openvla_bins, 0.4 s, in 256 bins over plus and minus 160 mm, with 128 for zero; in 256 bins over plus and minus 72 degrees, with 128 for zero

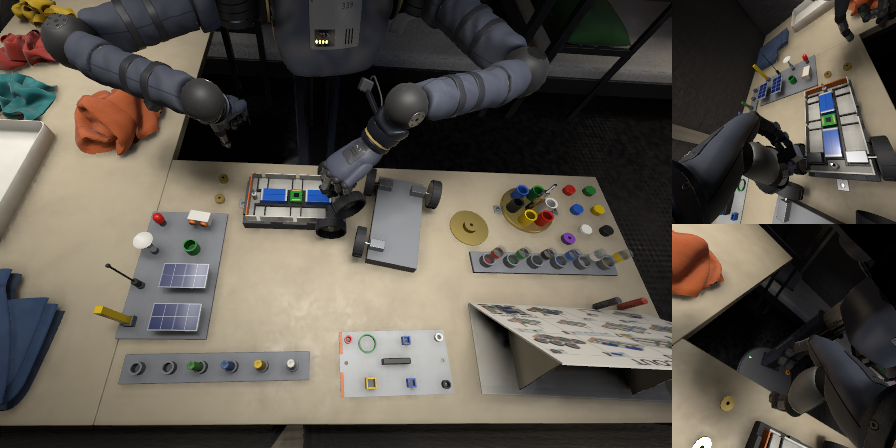R -265 -223 785, -6 46 89, -1 -89 46, 43, tips 15 18 124, 24 76 125, 7 76 125, -10 40 66, -21 39 59. L 8 -81 690, -5 47 88, 89 -37 25, 18, tips 14 -30 124, 23 -62 125, 6 -63 125, -10 -43 56, -22 -42 51. Base. Camera 744, 6 -46 -89

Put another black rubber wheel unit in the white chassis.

128 128 128 128 128 128 115 128 128 128 128 128 128 128 128 128 128 128 128 128 128 128 61 140 159 125 145 162 8 128 128 128 128 128 128 128 128 128 128 128 128 128 128 128 128 128 128
